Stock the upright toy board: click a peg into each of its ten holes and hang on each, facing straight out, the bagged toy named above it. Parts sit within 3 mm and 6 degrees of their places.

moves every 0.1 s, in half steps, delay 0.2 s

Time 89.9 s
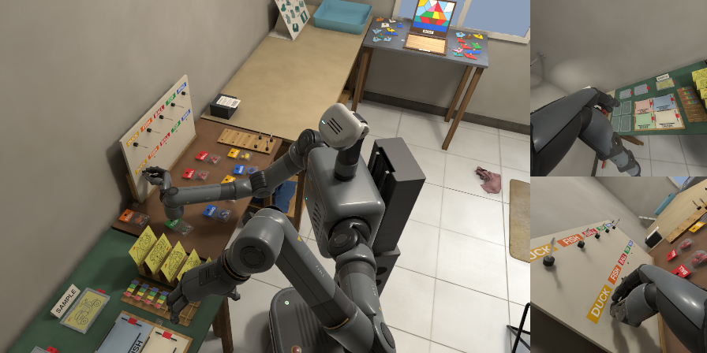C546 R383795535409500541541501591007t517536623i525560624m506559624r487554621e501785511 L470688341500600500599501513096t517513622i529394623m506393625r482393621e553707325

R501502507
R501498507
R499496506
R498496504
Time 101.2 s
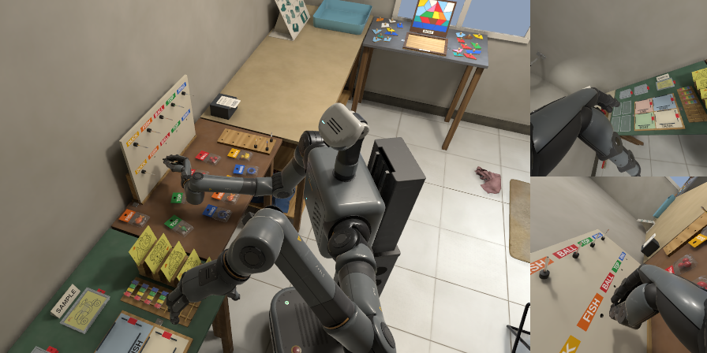C546 R399795555409499541541500591006t517533623i524556625m506557625r487551621e520795519 L470688342500600499599501513096t517513622i529394623m506393625r482393621e553707325

Rt501507498i500495498
hold
hold
hold
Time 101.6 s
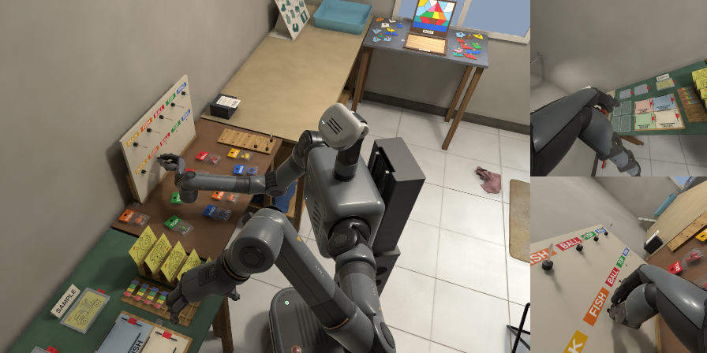C546 R394795557409499541541501591007t517533623i524556625m506557624r487551621e515793519 L470688341500600499599500513096t517513622i529394623m506393625r482393621e553707325

hold
hold
R493500503498500501500
R487502506498502501500
R487500506
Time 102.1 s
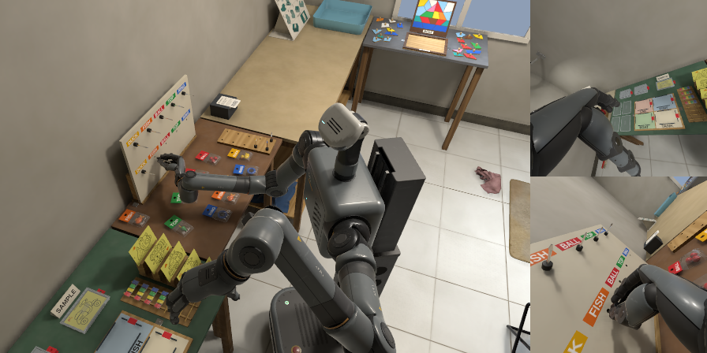C546 R394795557409499541541501591007t517533623i524556624m506557624r487551621e516793519 L470688341500600500599500513096t517513622i529394623m506393625r482393621e553707325

R488500504
R493498503
R497494503
R499496498
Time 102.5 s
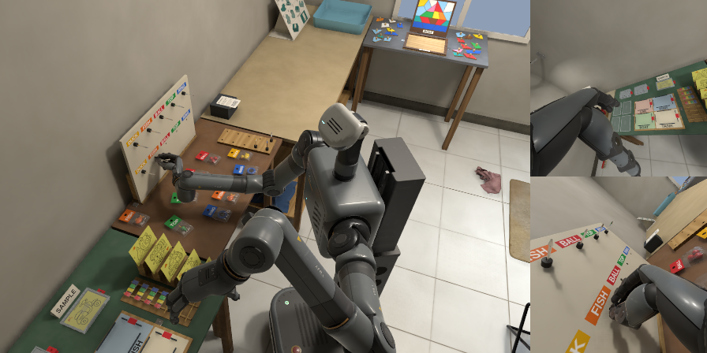C546 R392795558409499542542501591007t517533623i524556624m506557624r487551621e512791519 L470688341500600500599500513096t517513622i529394623m506393625r482393621e553707325

R496500495
R496504495
R497504500
R498506501t501509497
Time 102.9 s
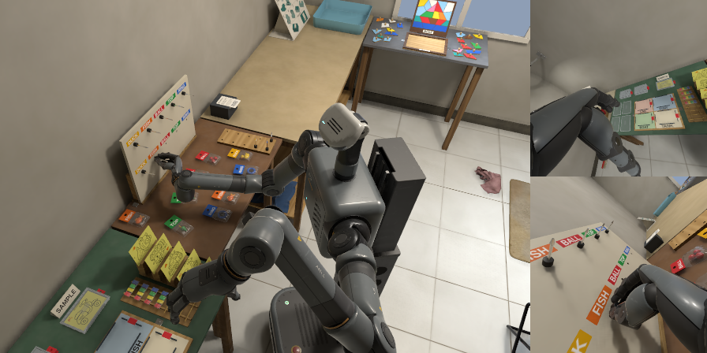C546 R391795558409499542542501591007t517533623i524556624m506557624r487551621e512791519 L471688342500600499599501513096t517513622i529394623m506393625r482393621e553707325

R498504504t501511497i500494498
R499504506t502512497i499493498m500495498
R501500507
R499498506
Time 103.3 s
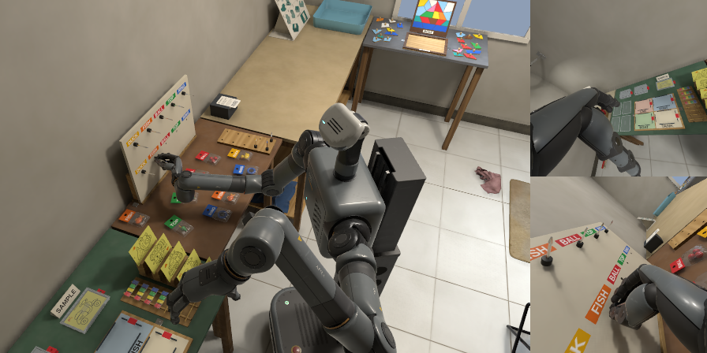C546 R391795558409499542542501591007t517533623i524556624m506557624r487551621e511791519 L471688341499600500599501513096t517513622i529394623m506393625r482393621e553707325

R498496504
R497496503
R494496499
R493498501
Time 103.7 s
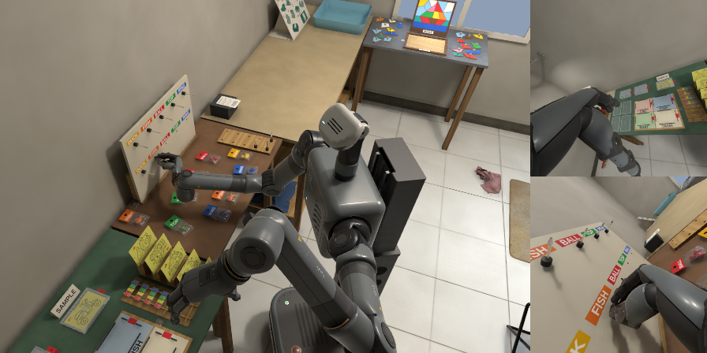C546 R391795559409499542542501591006t517533623i524556625m506557624r487551621e512791519 L471688341500600500599501513096t517513622i529394623m506393625r482393621e553707325

R491502502
hold
R494502502
hold
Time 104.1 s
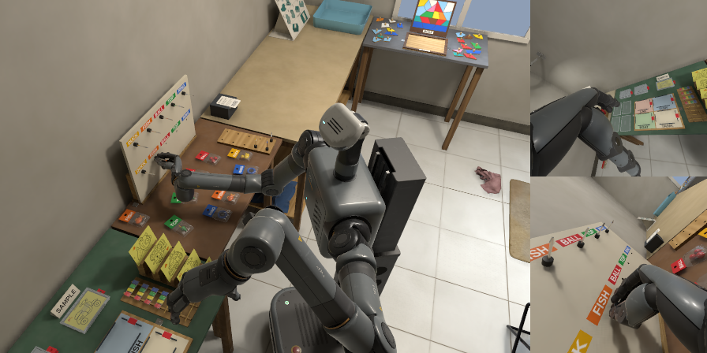C546 R391795559409499542542501591006t517533623i524556625m506557624r487551621e511791519 L471688341499600500599501513096t517513622i529394623m506393625r482393621e553707325

hold
R490500503t501515495i499491497
R485500504t503525490i499485494m500491496
R482500507t504531486i499482492m500489495
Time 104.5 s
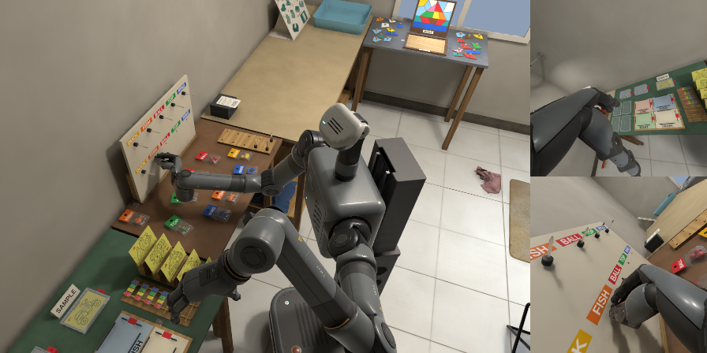C546 R391795559409499542542501591006t517533623i524556625m506557624r487551621e511791519 L471688341499600500599501513096t517513622i529394623m506393625r482393621e553707325

R478502508i499482491e481486508
R475502510m500488494
R475502510
R476502509t505530486i498481491m500489495
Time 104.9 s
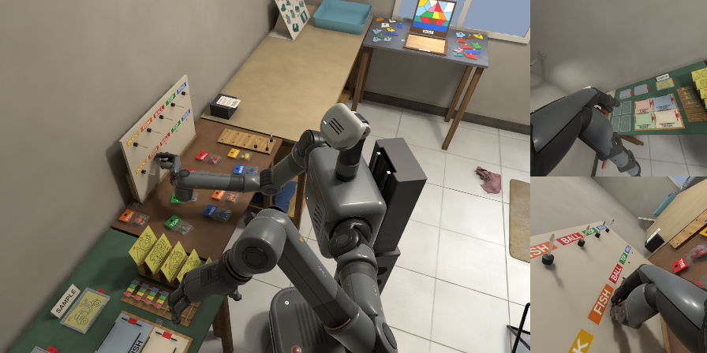C546 R390795559409499542542501591005t516535623i524555625m506557624r487551621e509789519 L471688341499600500599501513096t517513622i529394623m506393625r482393621e553707325

hold
R478502510
hold
hold
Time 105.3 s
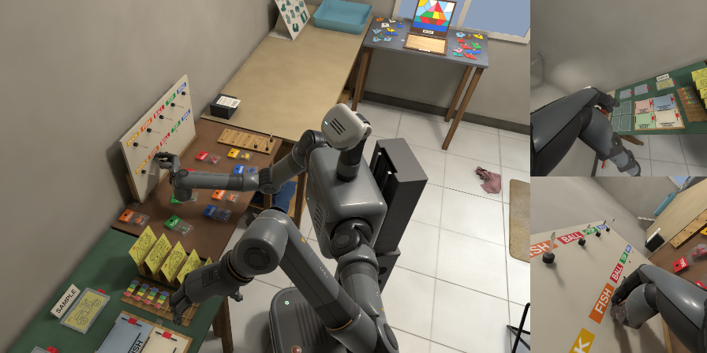C546 R389795559410499543543501590004t516536622i524556624m506558624r487551621e508789519 L472688341499600500599501513096t517513622i529394623m506393625r482393621e553707325

R487502506t502516494i499490496m500494498
R494502502t500499500i500499500m500499500
R498502501i500501500m500501500r500501500
R500502500t500499500i500501500m500502500r500502500
R502502499t500499500i500502500m500503500r500503500
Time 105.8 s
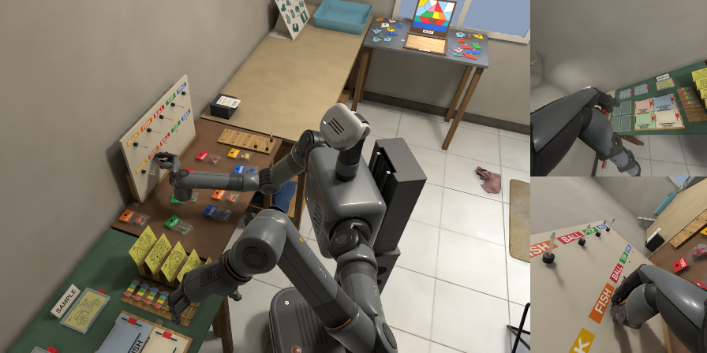C546 R389795559409499542542501591006t516535622i524557625m506559624r487551621e509789519 L471688341499600500599501513096t517513622i529394623m506393625r482393621e553707325

Rt500498500i500502500m500503500r500504500
R503502500t500491500i501510499m500509499r499509499
R504500499t500486501i502518499m500514500r498519500
R507500497t501485501i502521499m500514500
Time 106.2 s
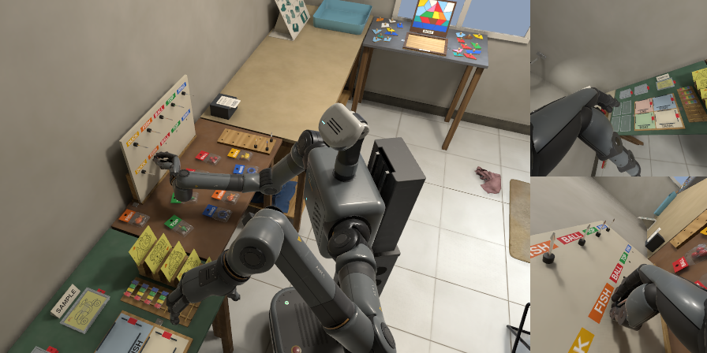C546 R389795559409499542542501591011t516533623i525559625m506562625r487554621e510790519 L470688341500600500599500513096t517513622i529394623m506393625r482393621e553707325

R515500496i501511500r499512500 L500500500
R530500489r499508500
R546500484t500498500i500498501
R567500484499504496500
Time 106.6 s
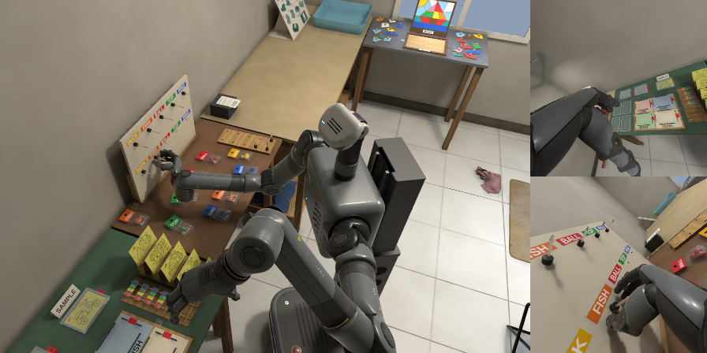C546 R391795558409499542542501591043t517518624i527579624m506576624r485572621e512791519 L470688341500600499599500513096t517513622i529394623m506393625r482393621e553707325

R583500492500508490500r500502500e570526500
R589500515498520478500e560520501
R587500540496530467500e540514499
R585504555497534461500e527508501
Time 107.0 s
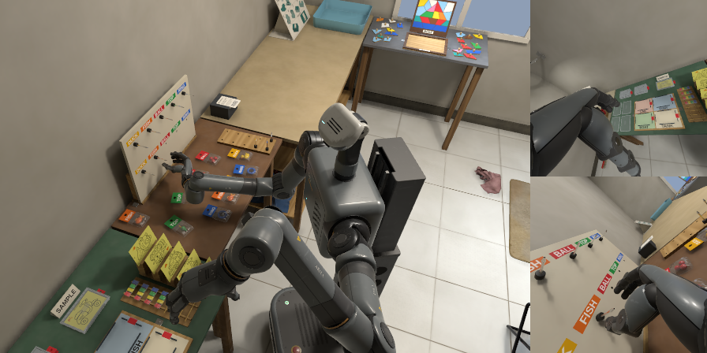C546 R405795555410503544544500590045t517516624i526577625m506577624r485577621e524797519 L470688341500600500599500513096t517513622i529394623m506393625r482393621e553707325

R585504557496536460500e520502512
R586502562489532458500e520500515
R587502563480528457500e522502511
R590502564478526456500e519502511
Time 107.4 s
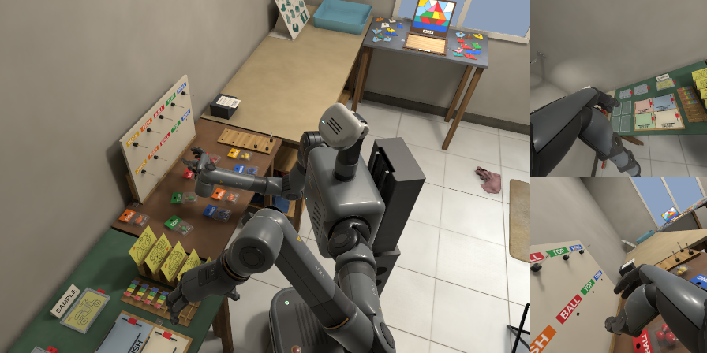C546 R424796566427527563563488577045t517516624i526577625m506577624r485578621e532799520 L470688341500600500599500513096t517513622i529394623m506393625r482393621e553707325

R588504565476524458500e516500513
R587504566473520460500e515498519
R590504566469514461500e514500511
R591502568464510462500e511498507
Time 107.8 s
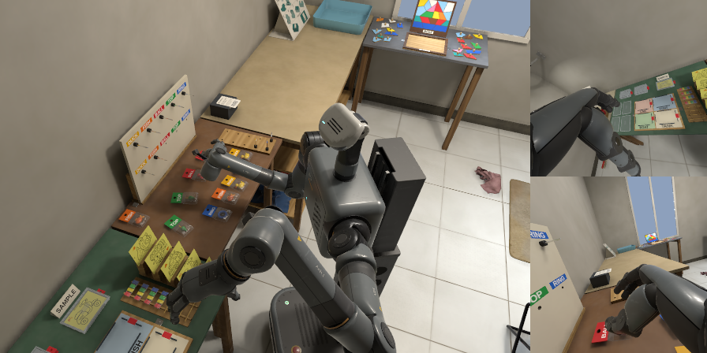C546 R445798580454557568571478567045t517516624i526577625m506577624r485578621e537799523 L470688341500600500599501513096t517513622i529394623m506393625r482393621e553707325

R592502570460508463500e499500498
R592504570458506467500e497498505
R593506571458502470500e489498506
R592504572456496474500e477496503
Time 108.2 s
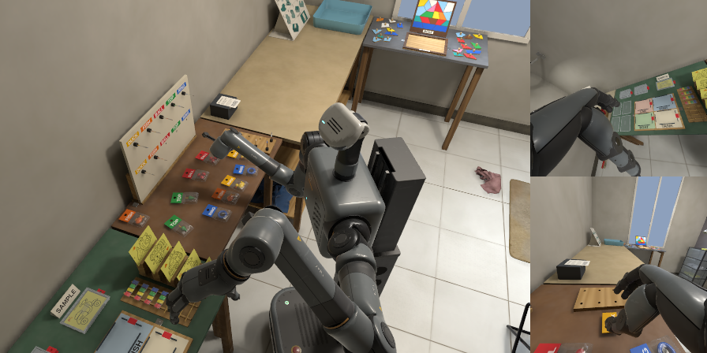C546 R466800594479583551570476568045t517516624i526577625m506577624r485578621e539799524 L470688342500600499599501513096t517513622i529394623m506393625r482393621e553707325

R591510571453494476500e467492506
R576514562461494480500e463490509
R557520549470494485500e463490505
R528530531484496493500e465494492
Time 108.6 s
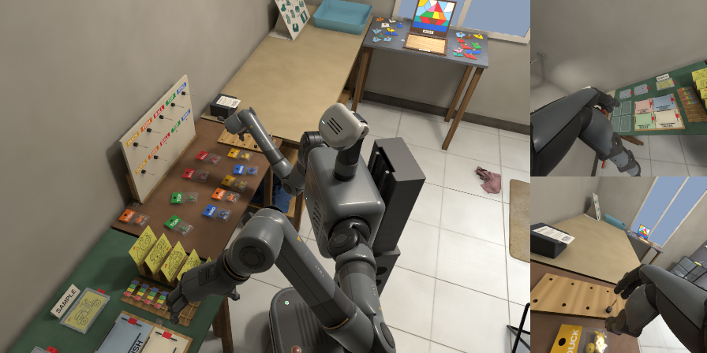C546 R487802608497598519565487575045t517516624i526577625m506577624r485578621e534798526 L470688341500600500599501513096t517513622i529394623m506393625r482393621e553707325

R501532514e471498480
R493520503e483500483
R497506500
hold
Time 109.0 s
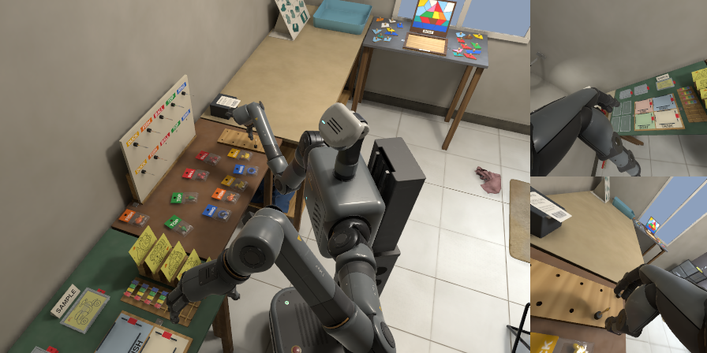C546 R494808615502600505562495579045t517516624i526577625m506578624r485578621e527796524 L470688342500600499599501513096t517513622i529394623m506393625r482393621e553707325

hold
hold
hold
hold
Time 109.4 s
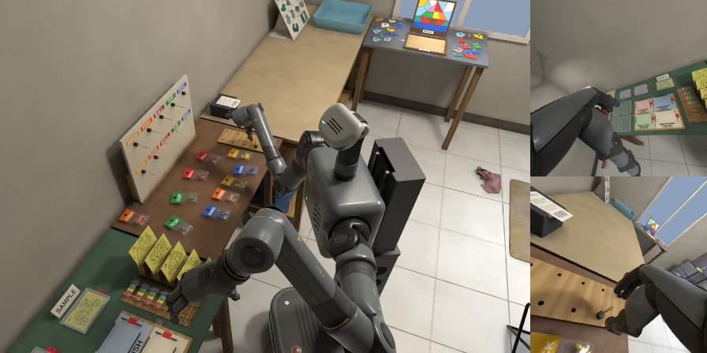C546 R494809615502600505562494579045t517516624i526577625m506577624r485578621e526796524 L470688342500600500599501513096t517513622i529394623m506393625r482393621e553707325

R500518500t500505500i499494500m500495500r500495500
R501538502502502499500
R501550502t500505500i499494500r500495500
R500554500t500504500i499494500m500495500r500495500
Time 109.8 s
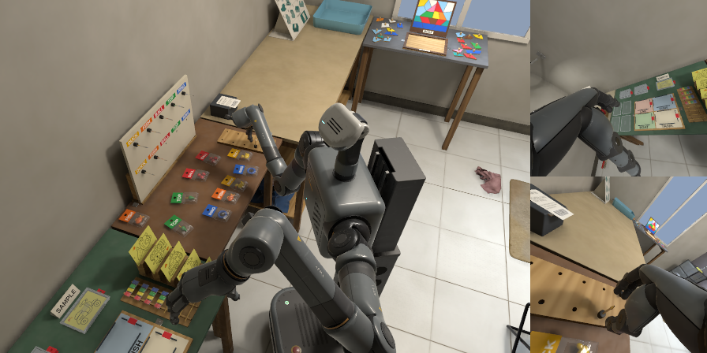C546 R494812615503600506562494578040t517518624i526574625m506575624r485576621e527796523 L470688341500600500599500513096t517513622i529394623m506393625r482393621e553707325

R500548500t500504500i499494500r500495500
R500536500t500504500i499493499m500496500r500495500
R500522500t500504500i499493499m500495500r500495500
R500512500t500504500i499494500r500495500
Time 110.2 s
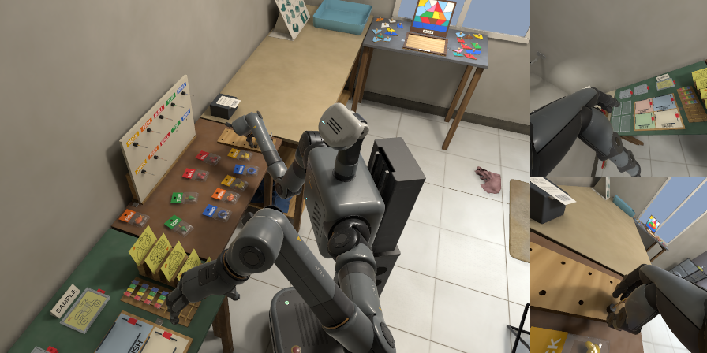C546 R494822616503600506562493578029t517523624i525567625m506570624r485569621e528798520 L470688342500600499599500513096t517513622i529394623m506393625r482393621e553707325

R500504500t500505500m500495500r500495500
Rt500505500i500496500m500495500r500495500
R500500500t500505500i499494500m500495500r500495500
Rt500505500i499494500m500495500r500495500
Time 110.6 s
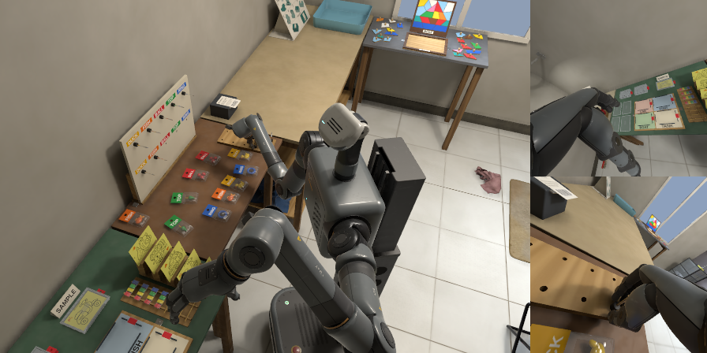C546 R494825616503600506562493578018t517528624i525560625m506564624r486563621e529798520 L470688342500600499599500513096t517513622i529394623m506393625r482393621e553707325

Rt500505500i500500499m500495500r500495500
Rt500501500i500501499m500495500r500495500
Rm500495500r500495500
Rt500504499i500497500m500500499r500495500
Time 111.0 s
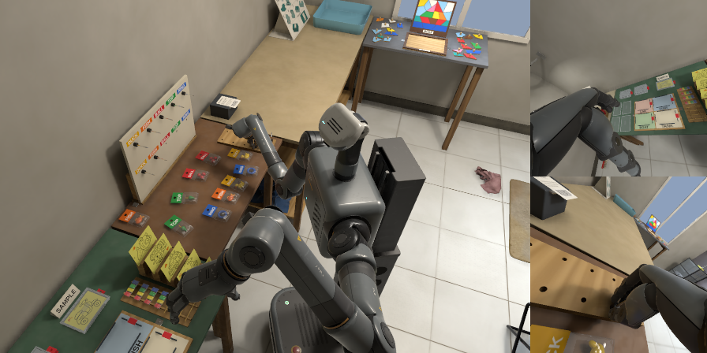C546 R494825616503600506562493578010t517532624i524558625m506558625r486557621e529798520 L470688342500600499599501513096t517513622i529394623m506393625r482393621e553707325

Rt501510498i499494499m500499499
hold
Rt501510497i500494498m500498499
Rm500497498
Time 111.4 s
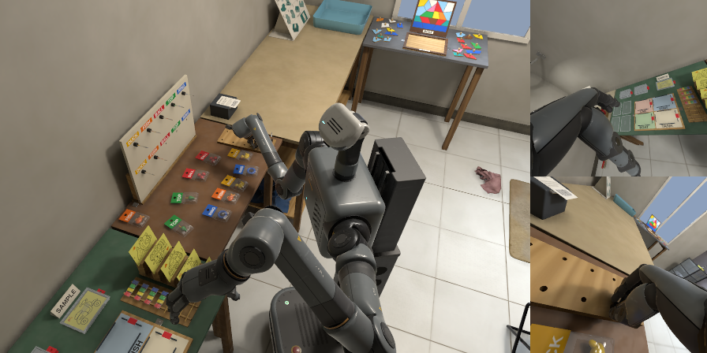C546 R494825616503600506562493578008t517534624i524558625m506558625r487552621e529798520 L470688342500600499599500513096t517513622i529394623m506393625r482393621e553707325

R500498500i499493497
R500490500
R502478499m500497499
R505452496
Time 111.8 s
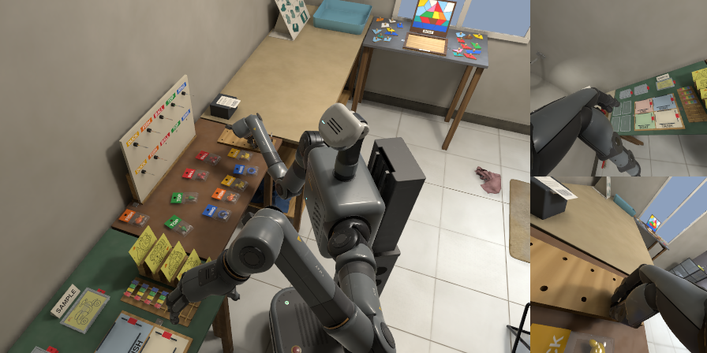C546 R494824615503600506562493578007t517534624i524558625m506558624r487552621e529798520 L470688342500600499599500513096t517513622i529394623m506393625r482393621e553707325

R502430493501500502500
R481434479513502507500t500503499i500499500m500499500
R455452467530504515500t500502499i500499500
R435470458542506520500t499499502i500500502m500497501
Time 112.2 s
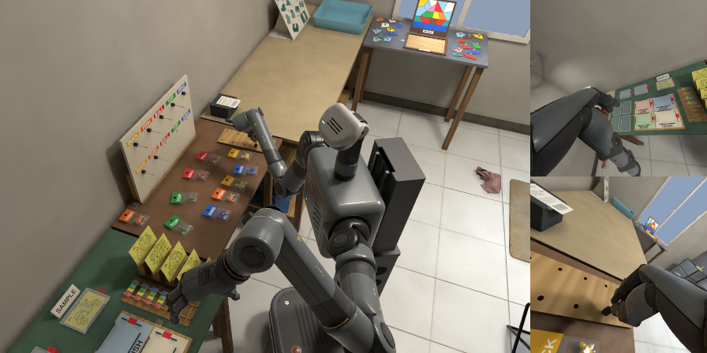C546 R494813614502600508563492578000t518541622i524553623m506556623r487552621e528797521 L470688342500600499599501513096t517513622i529394623m506393625r482393621e553707325

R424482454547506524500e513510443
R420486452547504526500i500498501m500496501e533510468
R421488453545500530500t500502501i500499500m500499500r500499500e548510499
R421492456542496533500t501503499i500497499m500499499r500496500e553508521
